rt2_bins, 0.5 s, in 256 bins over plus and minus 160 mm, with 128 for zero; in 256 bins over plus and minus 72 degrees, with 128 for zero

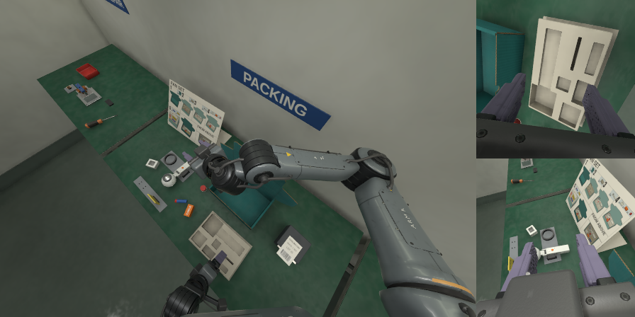R 482 124 439, 66 56 -50, 64 -77 0, 54. L 129 86 172, 31 -31 -90, -66 61 -44, 77. Base. Camera 222 -4 899, 44 -3 -90, -6 -100 0

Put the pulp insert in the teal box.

0 128 128 128 128 128 128 107 140 130 107 137 137 128 46 128 128 128
